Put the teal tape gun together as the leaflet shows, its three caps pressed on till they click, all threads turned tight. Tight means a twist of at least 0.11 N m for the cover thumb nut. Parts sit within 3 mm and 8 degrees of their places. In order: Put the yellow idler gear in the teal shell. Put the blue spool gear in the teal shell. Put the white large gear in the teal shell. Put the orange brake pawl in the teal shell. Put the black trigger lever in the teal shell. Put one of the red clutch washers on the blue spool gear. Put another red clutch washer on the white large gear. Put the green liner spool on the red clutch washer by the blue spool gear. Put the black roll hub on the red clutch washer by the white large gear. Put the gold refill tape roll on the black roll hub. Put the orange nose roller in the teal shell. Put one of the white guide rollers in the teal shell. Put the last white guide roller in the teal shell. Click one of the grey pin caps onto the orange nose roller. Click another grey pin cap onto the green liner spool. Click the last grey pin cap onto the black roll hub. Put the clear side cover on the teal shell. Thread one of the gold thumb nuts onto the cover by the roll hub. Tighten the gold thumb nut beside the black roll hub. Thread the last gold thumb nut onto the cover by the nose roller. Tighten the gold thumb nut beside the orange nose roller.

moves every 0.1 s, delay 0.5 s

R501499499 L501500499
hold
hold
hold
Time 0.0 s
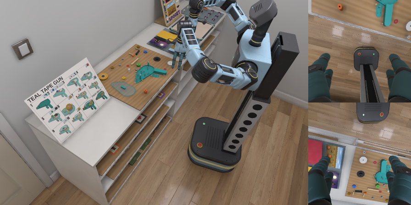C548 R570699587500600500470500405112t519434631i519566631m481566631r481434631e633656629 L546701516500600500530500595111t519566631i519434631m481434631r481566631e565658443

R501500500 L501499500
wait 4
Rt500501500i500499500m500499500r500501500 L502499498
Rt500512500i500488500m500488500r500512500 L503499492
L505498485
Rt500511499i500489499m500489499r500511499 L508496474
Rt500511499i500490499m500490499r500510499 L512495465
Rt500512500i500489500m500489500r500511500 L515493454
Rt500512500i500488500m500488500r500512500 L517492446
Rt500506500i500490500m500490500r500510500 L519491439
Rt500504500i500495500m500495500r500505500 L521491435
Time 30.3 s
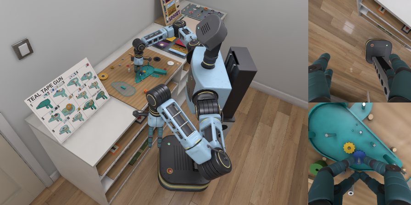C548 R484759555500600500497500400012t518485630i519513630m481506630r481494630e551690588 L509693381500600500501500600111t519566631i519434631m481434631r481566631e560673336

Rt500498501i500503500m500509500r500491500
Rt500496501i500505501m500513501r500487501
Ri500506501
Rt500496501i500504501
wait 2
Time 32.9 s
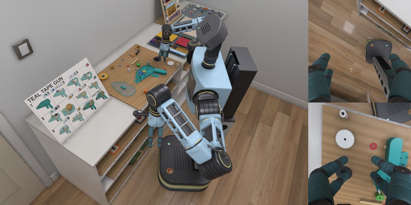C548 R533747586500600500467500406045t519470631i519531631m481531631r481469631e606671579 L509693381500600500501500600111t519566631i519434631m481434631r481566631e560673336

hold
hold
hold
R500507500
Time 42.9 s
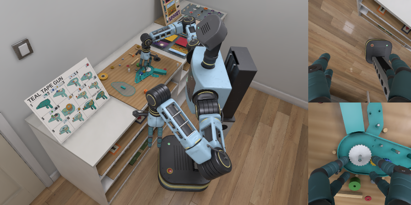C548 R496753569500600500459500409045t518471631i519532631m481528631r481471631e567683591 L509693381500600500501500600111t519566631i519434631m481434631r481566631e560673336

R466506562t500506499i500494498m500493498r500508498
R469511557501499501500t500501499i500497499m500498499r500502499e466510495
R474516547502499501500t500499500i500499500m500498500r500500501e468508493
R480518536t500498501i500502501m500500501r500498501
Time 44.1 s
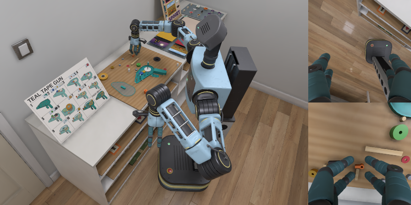C548 R475753606500600500461500408021t518481632i519518631m481518631r481482631e549688587 L509693382500600500501500600111t519566631i519434631m481434631r481566631e560673336

R500516499
R501515499
R501511499
R501507499
R501504500
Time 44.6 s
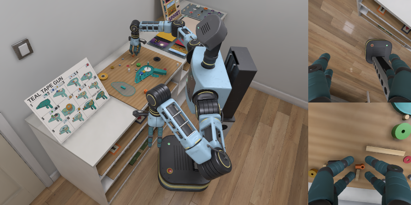C548 R475754606500600501461501408021t518481632i519518631m481518631r481482631e548689587 L509693382500600500501500600111t519566631i519434631m481434631r481566631e560673336

hold
hold
Rt500506500i500495500
hold
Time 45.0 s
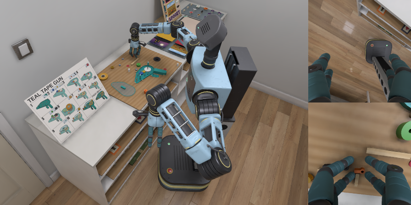C548 R475759606500600501461501408021t518482632i519518631m481518631r481482631e548690587 L509693382500600500501500600111t519566631i519434631m481434631r481566631e560673336

Rt500506500i500494500
Rt500506500i500494500
R501499499499500500500t500506500i500494500
Rt500506500i500494500
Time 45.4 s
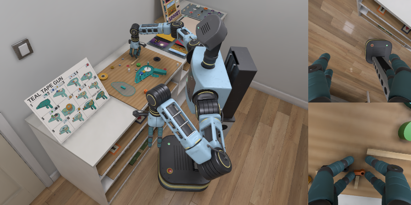C548 R475760606500600501461501408019t518483632i519518631m481518631r481482631e548690587 L509693382500600500501500600111t519566631i519434631m481434631r481566631e560673336

Rt500505499i500494500
Rt500502498i500497498m500497499r500503499
Rt500505497i500493496m500492497r500509497
Rt500503498i500496497m500495498r500505498
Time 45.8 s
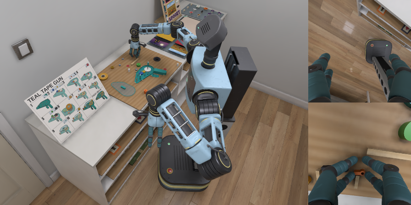C548 R475760606500600501461501408003t518491632i519510631m481518631r481482631e548690587 L509693382500600500501500600111t519566631i519434631m481434631r481566631e560673336

Rm500496499r500504499
hold
hold
hold
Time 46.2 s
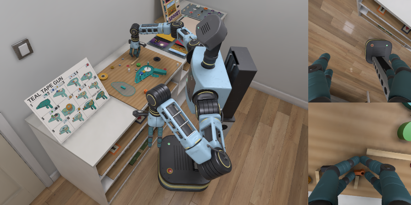C548 R475760605500600500461500408000t518494631i519507631m481517630r481484630e548690587 L509693382500600500501500600111t519566631i519434631m481434631r481566631e560673336

R503494500
R506488500
R515483499
R525483499t500502499i500497499
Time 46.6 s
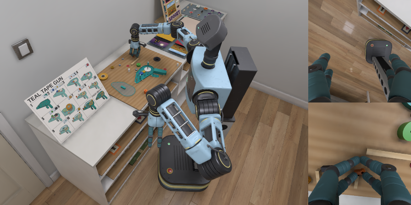C548 R475760605500600500461500408000t518494630i519507630m481513629r481488629e548690587 L509693382500600500501500600111t519566631i519434631m481434631r481566631e560673336

R536488498t500501501i500497501m500499502r500501502
R543494498
R541502498i500497500m500498501r500502501
R534508498m500496500r500504500
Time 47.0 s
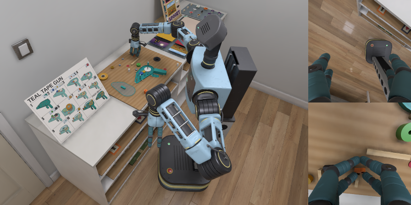C548 R476757606500600500461500408000t518494630i519507630m481513629r481488629e550689588 L509693382500600500501500600111t519566631i519434631m481434631r481566631e560673336

R523512499t500502499i500497499m500495500r500505500
R514512499r500505500
R507508499m500496500r500504500
R503504499t500504499i500495498m500498499r500502499
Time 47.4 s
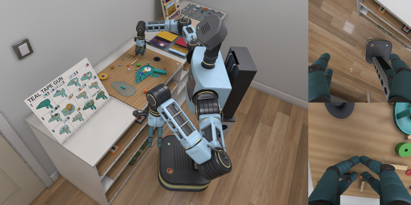C548 R489754605499600501461500408000t518494632i519507632m481512631r481489631e563685590 L509693382500600500501500600111t519566631i519434631m481434631r481566631e560673336

Rt500505498i500492497m500496498r500504498
Rt500505498m500496498
Rm500496498r500504498
Ri500493497
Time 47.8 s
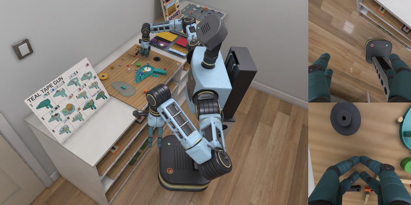C548 R495758605500600500461500408000t518494632i519507632m481508631r481493631e567683591 L509693382500600500501500600111t519566631i519434631m481434631r481566631e560673336

R501500500t500504498
R501501500
R501502500
R501502500t500503498i500494497
R501502500501500500500
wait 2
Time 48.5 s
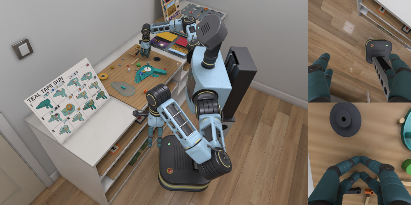C548 R495759605500600500461500408000t518495632i519507632m481507631r481494631e567683591 L509693382500600500501500600111t519566631i519434631m481434631r481566631e560673336

hold
R499492500500501502500t500503498i500495497
R495484500501501504500t500499499i500500498m500500499r500499499
R485477502503503507500t500491500i500508500m500507500r500493500
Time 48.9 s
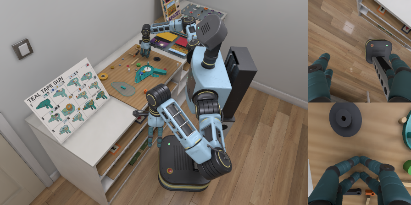C548 R495760605500600500461500408000t518494631i519506631m481507631r481494631e567683591 L509693382500600500501500600111t519566631i519434631m481434631r481566631e560673336

R474475503504504510500t500487500i500513500m500511500r500489500
R461478505505506512500m500510501r500490501
R453483506505507512500
R452490506505507510500
R457496505504506508500i500501500
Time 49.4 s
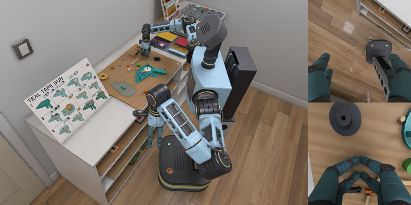C548 R494757605498600501460500408000t518493631i519507631m481508630r481493630e568683591 L509693382500600500501500600111t519566631i519434631m481434631r481566631e560673336

R468501504503505505500
R478503503t500501500
R489503501501502501500i500499500
hold
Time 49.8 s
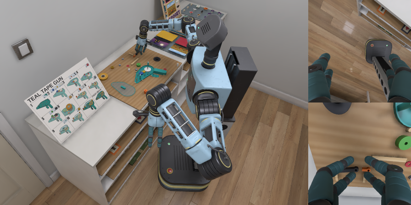C548 R480750607486599507454500411022t518481631i519519631m481518631r481483631e562685590 L509693382500600500501500600111t519566631i519434631m481434631r481566631e560673336

hold
R501500500
hold
hold
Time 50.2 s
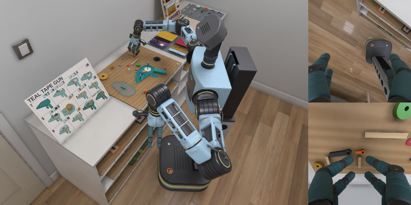C548 R469750609481598511450500414022t518481631i519519631m481518631r481482631e554687589 L509693382500600500501500600111t519566631i519434631m481434631r481566631e560673336

R501507500501499501500
R501514500501498501500
R502518500
R502517500500498500500
R501514499
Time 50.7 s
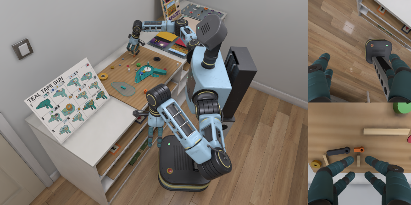C548 R469751609481598511449500414021t518481631i519518631m481518631r481482631e554688589 L509693382500600500501500600111t519566631i519434631m481434631r481566631e560673336

R501509499
R501505499
hold
hold
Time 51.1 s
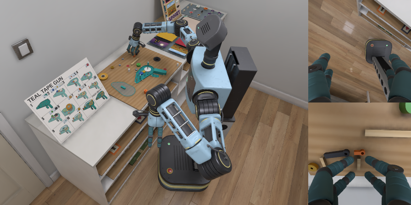C548 R469756609480597512451500413021t518481631i519518631m481518631r481482631e554689589 L509693382500600500501500600111t519566631i519434631m481434631r481566631e560673336

Rt500504500i500496500m500495500r500505500
hold
Rt500504500i500498500m500495500r500505500
Rt500498500i500501500m500495500r500505500
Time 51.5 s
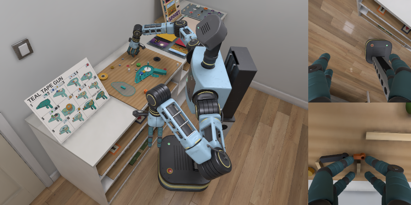C548 R469759609480597511451500413021t518482631i519518631m481518631r481482631e554689589 L509693382500600500501500600111t519566631i519434631m481434631r481566631e560673336

Rm500495500r500505500
Rm500495500r500505500
Rm500495500r500505500
Rm500495500r500505500
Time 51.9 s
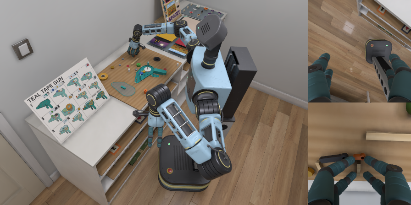C548 R469759609480597511451500413016t518485631i519517631m481514631r481487631e554689589 L509693382500600500501500600111t519566631i519434631m481434631r481566631e560673336

Rt500503499i500495498m500496498r500504498
Rt500506498i500490497m500492496r500508496
hold
Rt500504499
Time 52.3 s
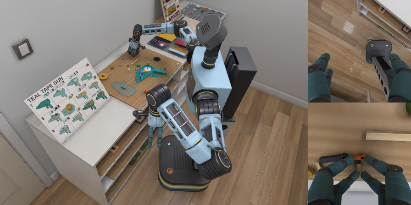C548 R469759609480597511451500413020t518482631i519518631m481508631r481492631e554689589 L509693382500600500501500600111t519566631i519434631m481434631r481566631e560673336

Rt500503500i500495499m500491496r500509496
Rt500501500i500498499m500494497r500506497
hold
Ri500498499
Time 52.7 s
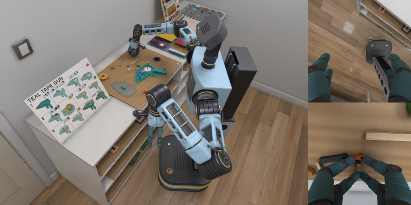C548 R469759609480597511451500413009t518486629i519511629m481506631r481494631e554689589 L509693382500600500501500600111t519566631i519434631m481434631r481566631e560673336

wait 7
R500499500
hold
hold
R501498500
hold
hold
hold
R501499499499500500500
hold
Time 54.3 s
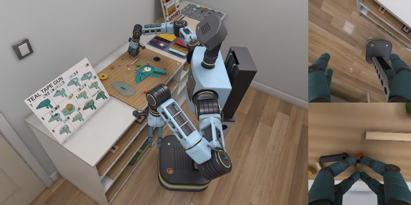C548 R469759609480597511451500413009t518486630i519511629m481506630r481494631e553689589 L509693382500600500501500600111t519566631i519434631m481434631r481566631e560673336

hold
hold
hold
hold
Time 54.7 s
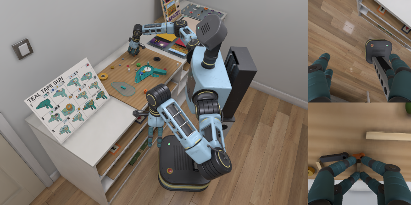C548 R469758609480597511451500413009t518486630i519511629m481506630r481494631e554689589 L509693382500600500501500600111t519566631i519434631m481434631r481566631e560673336

Re501504499
Re501509499
Re501511499
Re502515498
Re502515498
Re502518497
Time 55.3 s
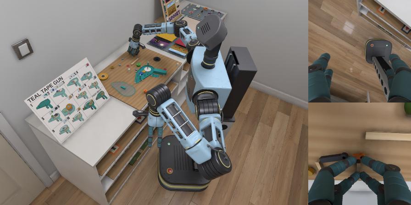C548 R469758609480598510451499413009t518486630i519511629m481506630r481494631e554689589 L509693382500600500501500600111t519566631i519434631m481434631r481566631e560673336

Re502518497
Re501522495
R500499500e500526493
Re499531490
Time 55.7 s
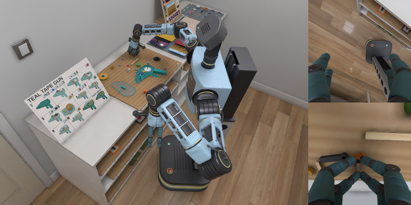C548 R469758609480598510452500413009t518486630i519511629m481506630r481494631e554694588 L509693382500600500501500600111t519566631i519434631m481434631r481566631e560673336

R502496499e500526491
R504489497501501501500t500502500i500496499m500492497r500508497e502514496
R507482490501502500500i500498499m500494497r500506497
R512477481501503500500
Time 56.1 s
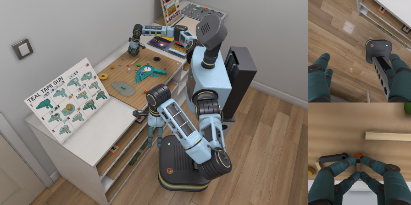C548 R469758609480598510452499412009t518486630i519511629m481506630r481494631e554700587 L509693382500600500501500600111t519566631i519434631m481434631r481566631e560673336

R519477469501504500500
R527479456500505500500t500502499i500496499m500492497r500508497
R532483445500506500500t500503498i500494498m500491496r500510496e529487507
R535487438499507500500t500504498i500493497m500489495r500511495
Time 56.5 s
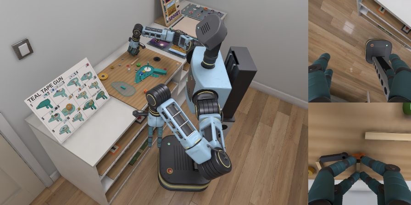C548 R469757608480597511451499413009t518486630i519511629m481506630r481494631e555706585 L509693382500600500501500600111t519566631i519434631m481434631r481566631e560673336

R537491436499508500500t500506498i500491497m500488494r500512494
R538495437499508499500t500507498i500490496m500486493r500514493
R538499439499508499500t500507497i500489495r500515492
R536503441499508499500m500485493
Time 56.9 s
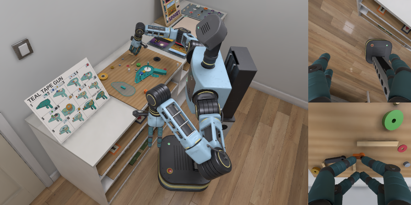C548 R476749598480597513446501416008t518486630i519511629m481506630r481494630e564700588 L509693382500600500501500600111t519566631i519434631m481434631r481566631e560673336

R531508448499507500500
R525514458499505500500
R518517471
R510518484
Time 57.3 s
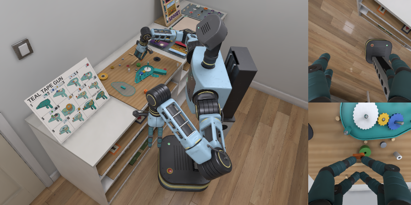C548 R487746577481597515439500420008t518487630i519511630m481506630r481495630e571706587 L509693381500600500501500600111t519566631i519434631m481434631r481566631e560673336

R505514493499501499500t500505498i500491496m500488494r500512494
Rt500502500i500496499m500493497r500507497
Rt500501500i500498499m500494497r500506497
R501501500
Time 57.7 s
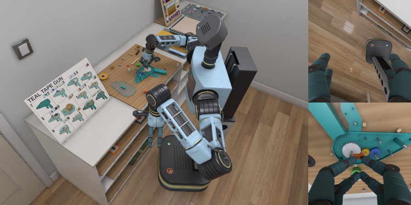C548 R497749560482597516433500425008t518487629i519511630m481506630r481495630e574710585 L509693381500600500501500600111t519566631i519434631m481434631r481566631e560673336

Rr500506497
hold
hold
R500499500499498500500
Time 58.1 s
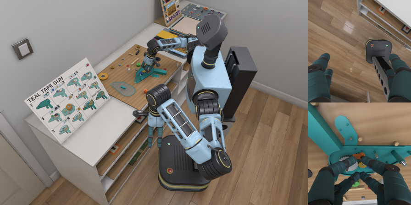C548 R498754558483597516433500426008t518486630i519511630m481506631r481494631e574711585 L509693381500600500501500600111t519566631i519434631m481434631r481566631e560673336

R499499500499497500500
hold
R500500500
R500502500
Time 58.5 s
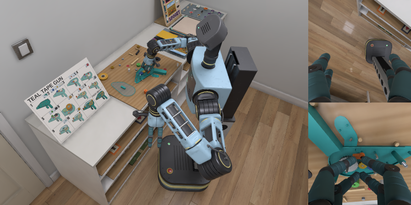C548 R498754558483597516433500426009t518486630i519511629m481506630r481494631e575711585 L509693381500600500501500600111t519566631i519434631m481434631r481566631e560673336

R501503500
R501505500
R501505499
R501505499
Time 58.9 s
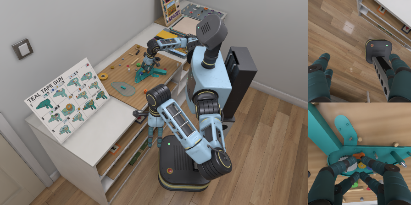C548 R498754558483597514435500424009t518486630i519511629m481506630r481494631e575711585 L509693381500600500501500600111t519566631i519434631m481434631r481566631e560673336

R501505500
R501505500
R501505500
hold
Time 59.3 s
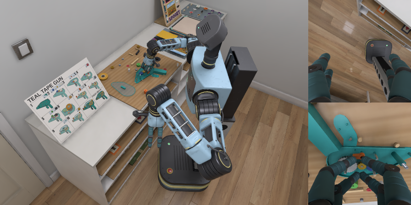C548 R498755558483597514435500424009t518486630i519511629m481506630r481494631e575711584 L509693381500600500501500600111t519566631i519434631m481434631r481566631e560673336

R501502500
hold
hold
hold
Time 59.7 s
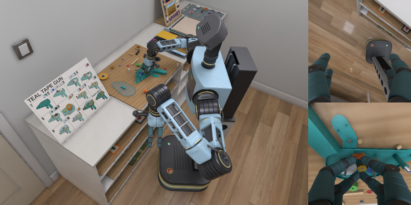C548 R498757557483597514435500424009t518486630i519511629m481506630r481494631e575712584 L509693381500600500501500600111t519566631i519434631m481434631r481566631e560673336

hold
Rm500495498r500505498
R501499500t500499500i500501500m500501499r500499499
Rt500498501i500504501m500507500r500492500
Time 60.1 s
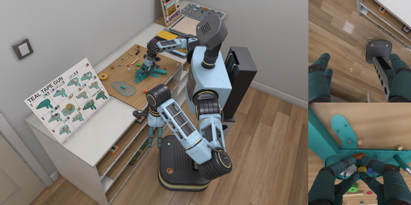C548 R498758557483597514435500424009t518486630i519511629m481506630r481494631e575712584 L509693381500600500501500600111t519566631i519434631m481434631r481566631e560673336

Ri500505502m500509501r500490501
Rm500508501r500492501
Rt500499501
hold
Rt500499501
R501496500
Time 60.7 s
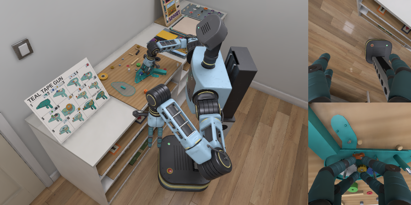C548 R498758557483597514435500424012t518485630i519514630m481511631r481488631e575712584 L509693381500600500501500600111t519566631i519434631m481434631r481566631e560673336

R501489500t500498500
R500479500501500500500t500499500
R500469500e493490506
R501467500t500503499i500497499m500497499r500504499
R501471500t500507498i500491497m500491497r500509497
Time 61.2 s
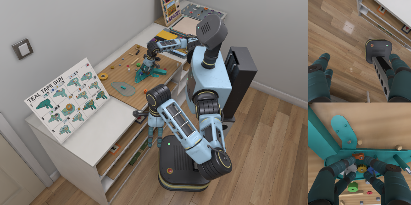C548 R498757557483597514435500424015t518485631i519516631m481516631r481484631e575712584 L509693381500600500501500600111t519566631i519434631m481434631r481566631e560673336

R501480500t500502499i500497499m500497499r500503499
R501489500t500505498i500493497m500492497r500507497
Rt500500501i500500501m500500501r500501500
Rt500504499i500495498m500495498r500506498
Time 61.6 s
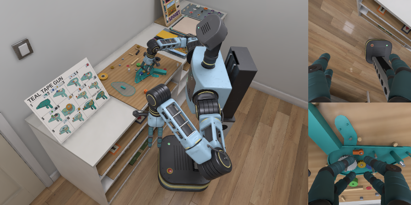C548 R498750557483597515435500424016t518483631i519516631m481516631r481484631e573709585 L509693381500600500501500600111t519566631i519434631m481434631r481566631e560673336

Rt500506498i500491497m500491497r500509497
Rt500498501i500504502m500504502r500495502
Ri500507503 B500499500
B498492500
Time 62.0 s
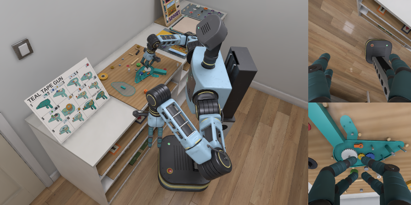C548 R498744557483597515435501424004t518489629i519509629m481509629r481491629e572708586 L509693381500600500501500600111t519566631i519434631m481434631r481566631e560673336

B494480500
B489466500
B485454500
B483446499
